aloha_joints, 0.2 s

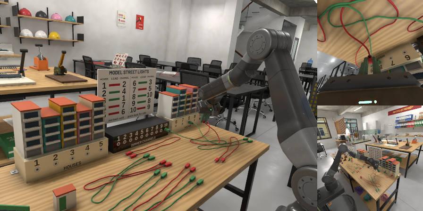R joints 23 44 75 -14 32 25, 644 -344 97, 40 -31 -86, 61 80 -1, 12. Torso joints 323. Base. Camera 50 663 466, 66 -71 -26, -71 -70 8
[0.395, 0.772, 1.308, -0.253, 0.562, 0.433, 0.11, 0.323, 0.000, 0.000, 0.000]

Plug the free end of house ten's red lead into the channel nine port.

[0.309, 0.732, 1.360, -0.138, 0.536, 0.240, 0.00, 0.323, 0.000, 0.000, 0.000]
